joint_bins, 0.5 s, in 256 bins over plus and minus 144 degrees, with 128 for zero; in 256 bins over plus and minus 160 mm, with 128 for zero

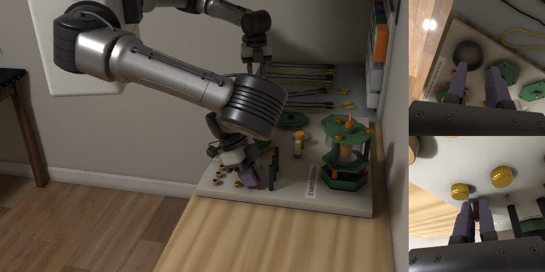R joints 78 25 -126 120 38 -82 -38, 386 -131 49, 39 -21 -90, 49 87 0, 11. L joints 58 65 -73 118 72 -85 -32, 425 321 164, 0 0 -100, 100 10 0, 30. Torso joints 535. Base. Camera 339 -1117 728, -6 87 -48, 100 4 -6

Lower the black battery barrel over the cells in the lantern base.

131 127 131 132 133 124 128 21 126 127 127 128 126 129 133 189 128 128 128 128
